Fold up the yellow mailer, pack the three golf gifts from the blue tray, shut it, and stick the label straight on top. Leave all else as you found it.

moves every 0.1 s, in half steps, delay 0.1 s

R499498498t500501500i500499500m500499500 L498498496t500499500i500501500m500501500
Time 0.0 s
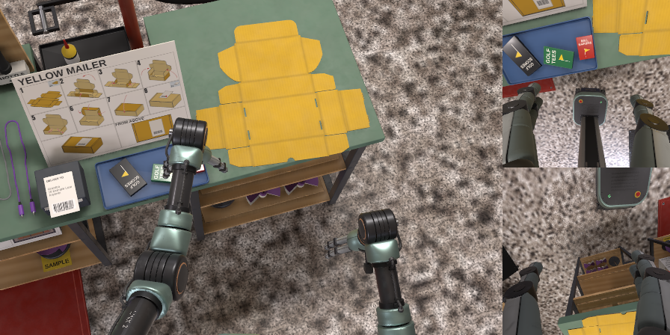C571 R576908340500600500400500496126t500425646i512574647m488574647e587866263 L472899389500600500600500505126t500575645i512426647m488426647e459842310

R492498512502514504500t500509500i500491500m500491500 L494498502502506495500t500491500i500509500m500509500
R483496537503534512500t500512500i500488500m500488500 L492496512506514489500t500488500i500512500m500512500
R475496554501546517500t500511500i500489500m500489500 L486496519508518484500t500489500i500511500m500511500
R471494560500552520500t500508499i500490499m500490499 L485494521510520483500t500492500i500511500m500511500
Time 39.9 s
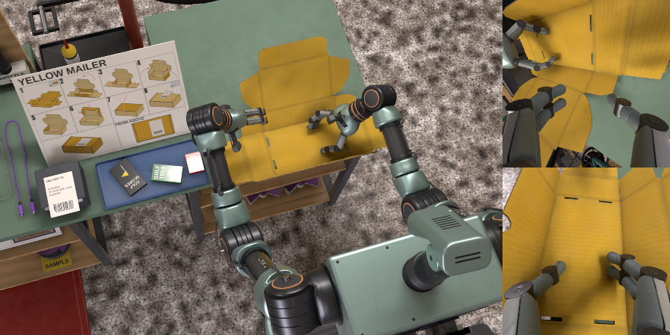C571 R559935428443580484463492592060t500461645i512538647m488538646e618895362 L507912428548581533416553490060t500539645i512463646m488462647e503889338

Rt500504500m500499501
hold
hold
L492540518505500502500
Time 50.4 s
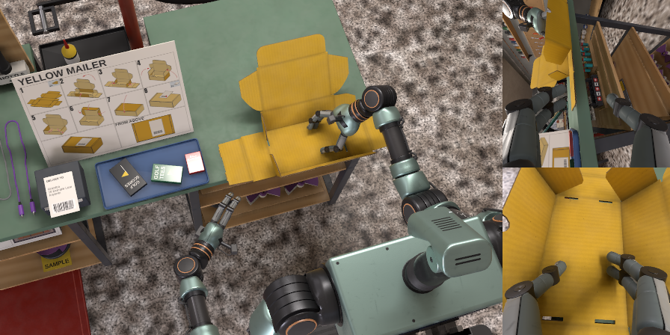C571 R559935427443581485463491593059t500462645i512538647m488538647e618895362 L494948379544524586489597479059t500539646i512462646m488462647e495896267

L506538567
Rm500496500 L507498543
L502464510494504502500
L499444498486510508500
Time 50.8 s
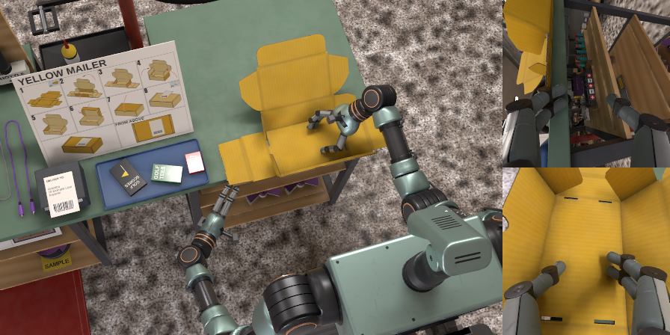C571 R558935428443580485463491593060t500461645i512538647m488537646e618895362 L495953389544524587489597478059t500539646i512462646m488463647e498899275

L502434504477516512500
L504430516476520514500m500499500
Rt500504501 L511432526473524518500
L523442534465530525500
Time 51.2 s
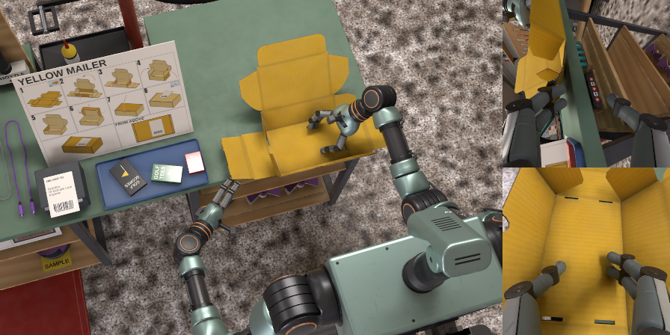C571 R559936427443581485463491593059t500461645i512538647m488538646e618895362 L496940390551540576477591467059t500539646i512462646m488463647e488894274

L533454536461536531500
L539462540459538537500
L540470538465538536500
Rt500501501 L542480532473538529500i500497501
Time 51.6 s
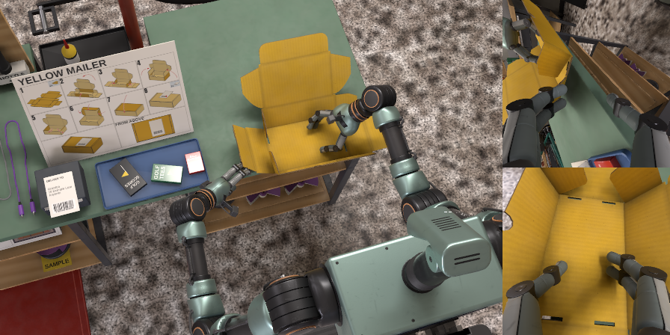C571 R558935428443581485463491593056t500464645i512538647m488537646e618895362 L502931396553569549448572454058t500539646i512464646m488463647e491899294

Rt500500501 L542494528481538521500
Rt500499501m500498501 L542504528486540519500
Rt500497501 L540504524490534517500
Rt500496501 L538498519493518509500
